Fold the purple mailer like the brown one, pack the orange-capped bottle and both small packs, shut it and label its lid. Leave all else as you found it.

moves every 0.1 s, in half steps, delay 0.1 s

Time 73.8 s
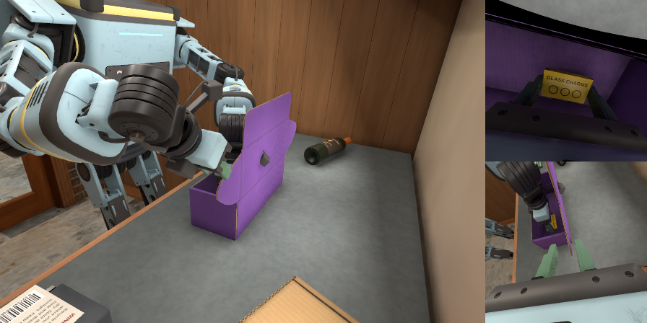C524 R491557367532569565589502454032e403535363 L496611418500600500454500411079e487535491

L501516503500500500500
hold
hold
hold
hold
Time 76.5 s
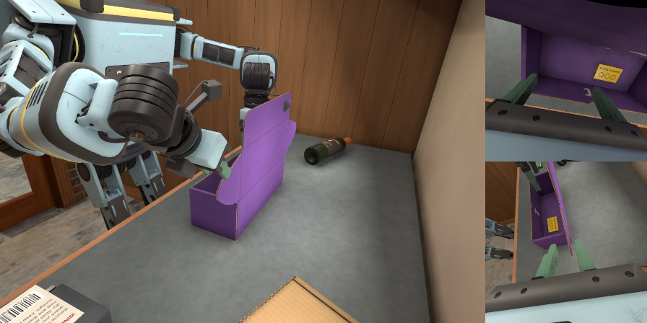C524 R490557367532569565589502454032e403535363 L513581456500600499454499411100e514520536

L554506613503500499500
L552508612
L548516614
L545522615e484496601
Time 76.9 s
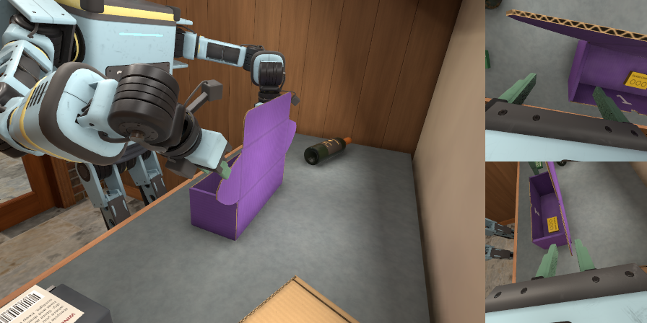C524 R490557367532569565589502454032e403535363 L525582480500600500454500411105e513521559

L541526615e478494596
L538528616e473496593
L538530616e468498585
L538530616e467496580
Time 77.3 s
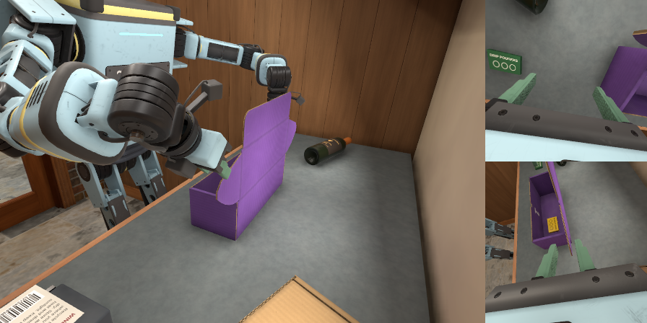C524 R490557367532569565589502454032e403535363 L533588505500600500454500411105e508520579

L539528614e464494572
L537530615e465496563
L539526614e465494558
L530524590
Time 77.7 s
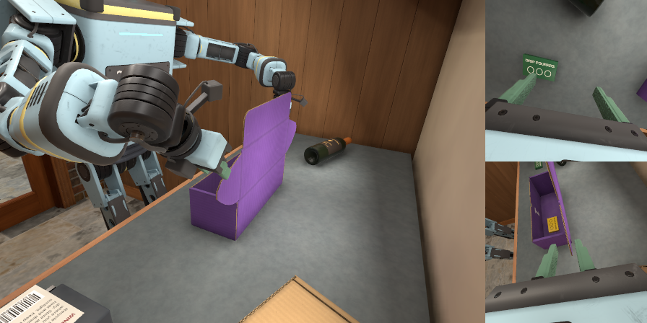C524 R490557367532569565589502454032e403535363 L542594530500600500454500411105e500518593

L515512543
L505498507
hold
hold
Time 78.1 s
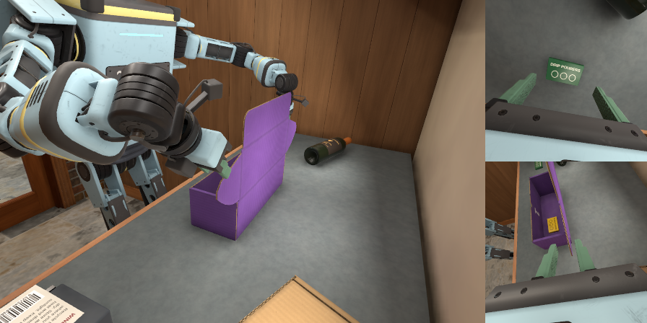C524 R490557367532569565589502454032e403535363 L545596539500600500454500411105e499518596

hold
L501544503500500500497
L502586505
L501588507500500500497
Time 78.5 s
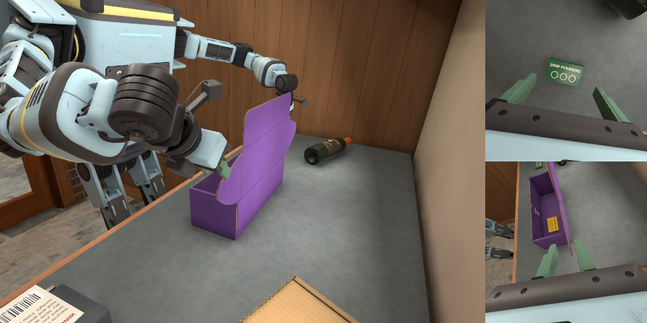C524 R490557367532569565589502454032e403535363 L545602539500600500455500411102e499522594

L501560503500500500497
L500534500
L498514499500500500497
L500502500
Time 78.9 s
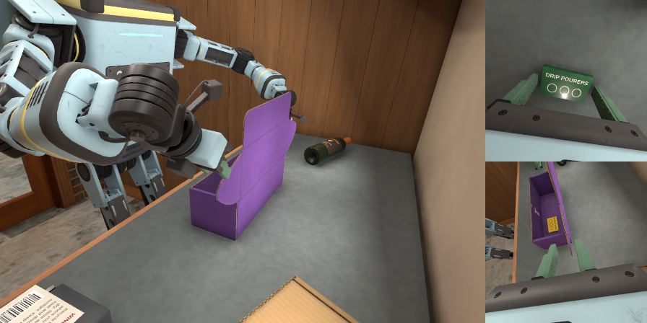C524 R490557367532569565589502454032e403535363 L545614540500600500455500411096e500525592

L500500500500500500497
hold
L500500500500500500497
hold
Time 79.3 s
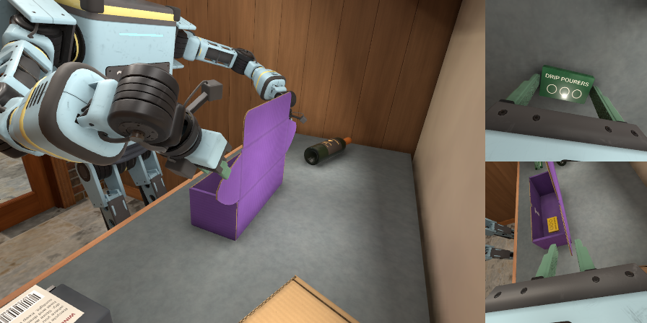C524 R490557367532569565589502454032e403535363 L545614540500600500455500411090e500525592

L500500500500500500497
hold
L500500500500500500497
hold
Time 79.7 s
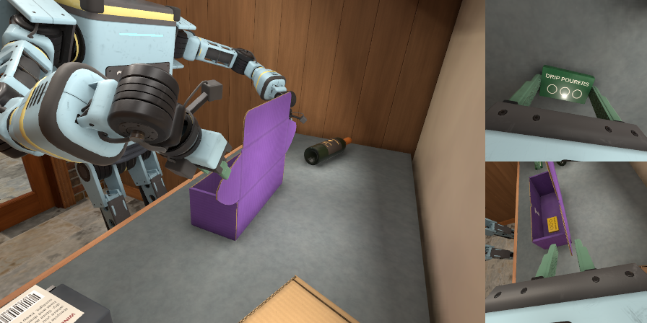C524 R490557367532569565589502454032e403535363 L545614540500600500455500411085e500525592

L500500500500500500497
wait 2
L500500500500500500497
hold
L499494497
L496456486
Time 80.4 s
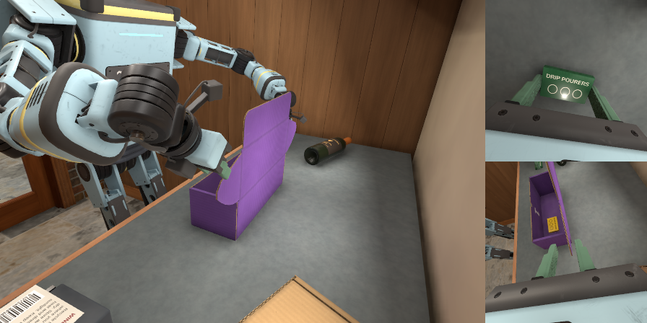C524 R490557367532569565589502454032e403535363 L545613540500600500454500411084e500525592

L491414467e503466506
L482410435e514470487
L472432404e526486462
L467448387e534498443
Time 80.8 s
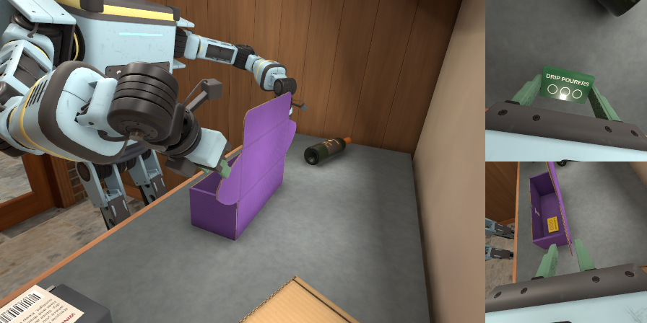C524 R490557367532569565589502454032e403535363 L541597526500600500455500411084e503520589

L469452384500500500500e535498433
L469452384e535496426
L466452385e533494420
L462460384e530496414
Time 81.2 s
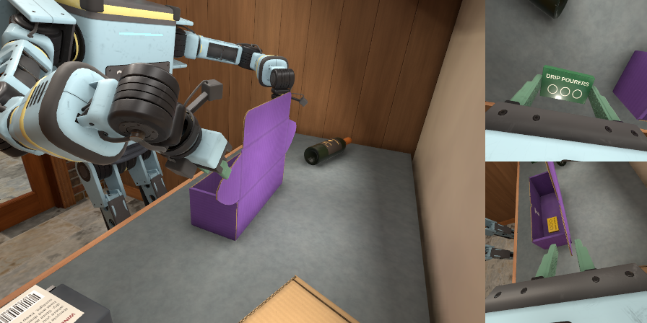C524 R490557367532569565589502454032e403535363 L534587502500600500455500411084e510519573

L461464382
L456474381
L451484383
L448492381
